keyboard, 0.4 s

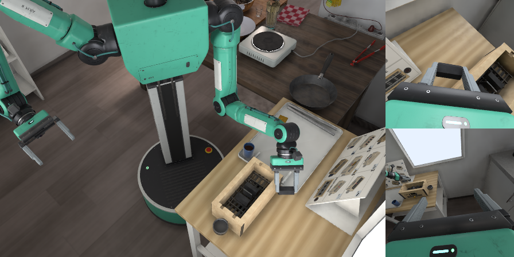R -483 815 589, 69 40 -60, -66 1 -75, 110. L 278 1101 576, -1 72 -69, -100 0 2, 55. Base. Camera 1242, -5 78 62, 100 6 0

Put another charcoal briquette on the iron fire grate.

L> a82 r24 s37 e17 x10
